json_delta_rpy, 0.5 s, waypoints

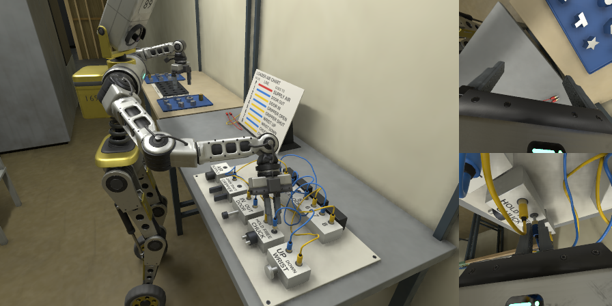R 478 -588 963, 1 -58 -81, 100 1 0, 12. L 260 440 1066, 0 0 -100, 64 77 0, 110. Base. Camera 261 -1129 1491, 15 86 -49, 99 -17 0

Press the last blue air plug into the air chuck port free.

{"right": {"position": {"x": 0.1, "y": 0.1, "z": -10.0}, "rotation": {"roll": 0.0, "pitch": -0.1, "yaw": 0.0}, "grip": 0.00}, "left": {"position": {"x": -0.1, "y": 0.0, "z": 0.0}, "rotation": {"roll": 0.0, "pitch": -0.2, "yaw": -0.5}}}
